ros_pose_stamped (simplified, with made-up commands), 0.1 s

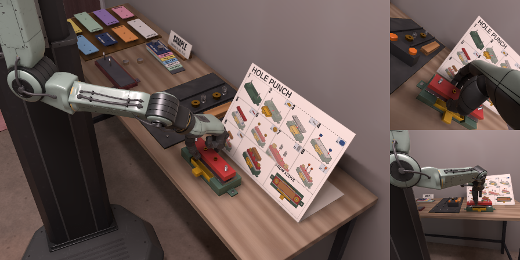R 241 394 57, 0 8 -100, -17 98 8, 40, tips 20 27 148, 31 86 150, 8 86 150, -14 51 68. Base. Camera 1073 6 921, -70 30 -65, 39 92 0
pose: {position: {x: 0.2407, y: 0.3940, z: 0.0574}, orientation: {x: -0.083, y: 0.996, z: 0.039, w: 0.005}}
gripper: {position: 0.0401}
thumb: {thumb_x: 0.0196, thumb_y: 0.0270, thumb_z: 0.1480}
index: {index_x: 0.0312, index_y: 0.0859, index_z: 0.1501}
middle: {middle_x: 0.0082, middle_y: 0.0865, middle_z: 0.1498}
ring: {ring_x: -0.0136, ring_y: 0.0514, ring_z: 0.0677}
base: {forward: 0.0000, left: 0.0000, turn_left: 0.000}

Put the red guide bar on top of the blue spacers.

pose: {position: {x: 0.2406, y: 0.3940, z: 0.0574}, orientation: {x: -0.083, y: 0.996, z: 0.039, w: 0.005}}
gripper: {position: 0.0515}
thumb: {thumb_x: 0.0196, thumb_y: 0.0207, thumb_z: 0.1481}
index: {index_x: 0.0312, index_y: 0.0909, index_z: 0.1501}
middle: {middle_x: 0.0082, middle_y: 0.0915, middle_z: 0.1498}
ring: {ring_x: -0.0136, ring_y: 0.0504, ring_z: 0.0737}
